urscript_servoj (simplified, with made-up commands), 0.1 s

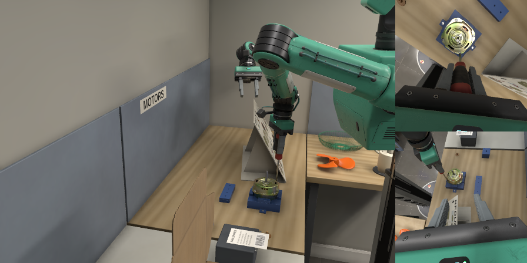R joints 84 86 -78 121 -52 72 -59, 435 -315 1214, 0 67 -74, 100 0 0, 50. L joints 110 -6 -115 115 -85 59 -53, 349 -102 1054, 5 1 -100, 20 -98 0, 29. Torso joints 772. Base. Camera 660 1187 1563, -1 -95 -32, -100 1 0
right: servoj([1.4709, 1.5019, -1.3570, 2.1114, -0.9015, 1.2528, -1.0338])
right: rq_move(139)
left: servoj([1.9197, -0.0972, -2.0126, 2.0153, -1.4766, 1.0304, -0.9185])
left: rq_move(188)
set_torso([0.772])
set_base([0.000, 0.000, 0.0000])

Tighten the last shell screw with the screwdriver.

right: servoj([1.4719, 1.5014, -1.3563, 2.1114, -0.9012, 1.2537, -1.0324])
left: servoj([1.9407, -0.1086, -2.0241, 2.0160, -1.4498, 1.0230, -0.4286])
left: rq_move(254)
